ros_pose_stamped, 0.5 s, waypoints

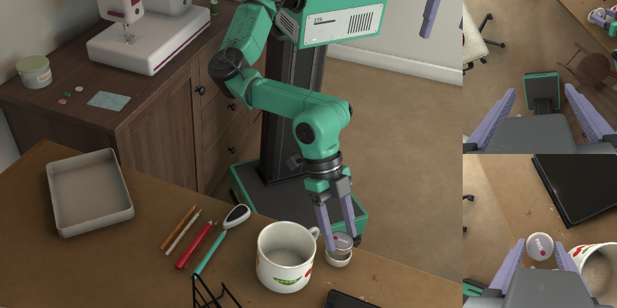R 637 -274 66, 45 12 -88, 26 -97 0, 46. L 476 -17 387, 0 0 -100, 0 -100 0, 80. Camera 1092 -668 774, -70 26 -66, 34 94 0
right_pose: {position: {x: 0.6366, y: -0.2740, z: 0.0664}, orientation: {x: -0.962, y: -0.128, z: -0.241, w: 0.031}}
right_gripper: {position: 0.0464}
left_pose: {position: {x: 0.4756, y: -0.0167, z: 0.3866}, orientation: {x: -1.000, y: 0.000, z: 0.001, w: 0.001}}
left_gripper: {position: 0.0800}

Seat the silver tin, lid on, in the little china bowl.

right_pose: {position: {x: 0.6367, y: -0.2740, z: 0.0572}, orientation: {x: -0.962, y: -0.128, z: -0.240, w: 0.031}}
right_gripper: {position: 0.0366}
left_pose: {position: {x: 0.4755, y: -0.0167, z: 0.3866}, orientation: {x: -1.000, y: 0.000, z: 0.001, w: 0.001}}
